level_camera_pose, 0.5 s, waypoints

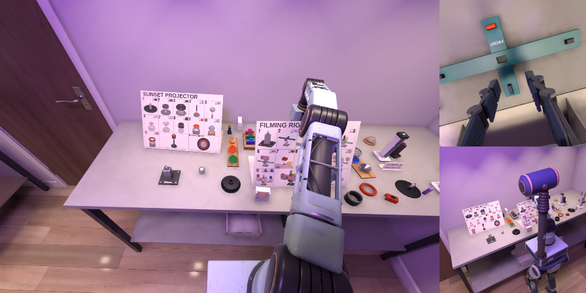R 388 626 683, 0 100 0, 100 0 -3, 46. Base. Head 0 46. Camera 696, 0 72 70, 100 0 0
R597656421500600500600500497046 B500500500 E500500

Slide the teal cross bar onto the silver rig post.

R594668421500600501600500498046
